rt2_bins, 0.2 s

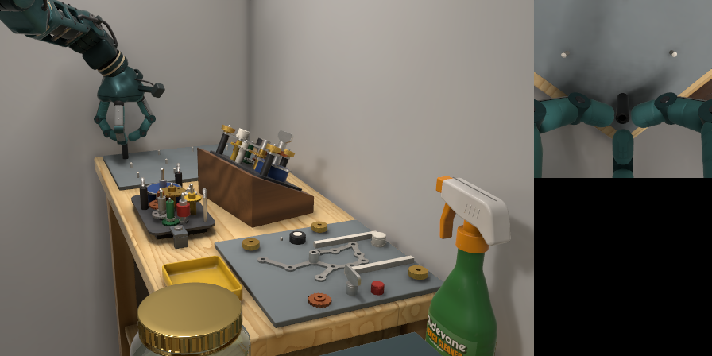R 527 104 43, 0 1 -100, -91 43 0, 18, tips 0 -18 136, 15 8 135, -15 9 135. Base. Camera -384 -744 379, 83 46 -32, 49 -87 1

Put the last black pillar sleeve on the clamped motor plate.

0 128 129 127 128 128 128 234 128 127 129 129 128 129 127 129 129 128 128 128
